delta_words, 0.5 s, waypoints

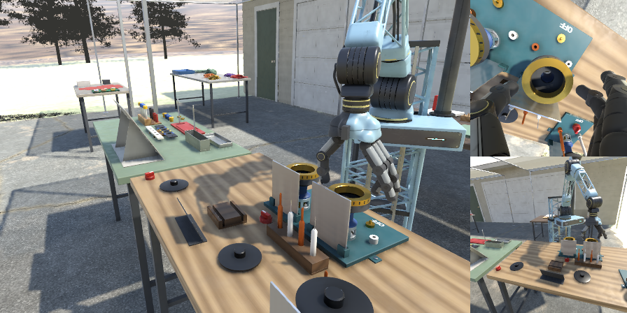R 280 329 730, 2 100 -3, 78 -3 -62, 104, tips 0 -66 176, 30 98 175, 0 61 178, -30 102 174. Base. Camera 1362, -1 33 94, 100 3 0

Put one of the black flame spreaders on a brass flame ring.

R left 67 up 28 near 17 tipaway 0 close 15t500500500i500527481m500483500r500523483 B500500500
